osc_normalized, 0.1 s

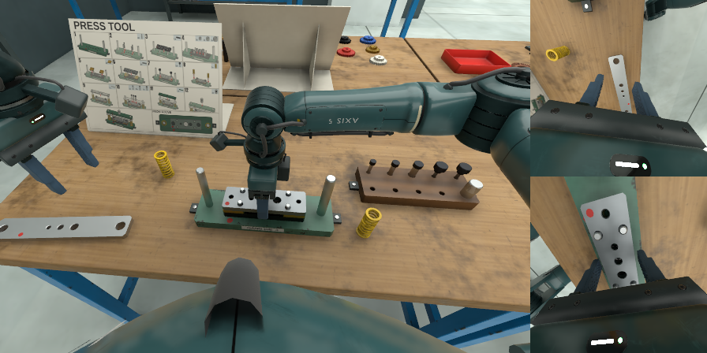R 419 -33 909, 0 0 -100, 99 -17 0, 64. L 399 271 1041, 0 0 -100, -89 46 0, 52. Base. Head -5 48. Camera 108 -7 1325, 67 -6 -74, -9 -100 0

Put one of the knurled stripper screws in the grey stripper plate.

[0.000, 0.000, 0.022, 0.000, 0.000, 0.000, -0.16, 0.000, 0.000, 0.000, 0.000, 0.000, 0.000, 0.06, 0.000, 0.000, 0.000, 0.000, 0.000]
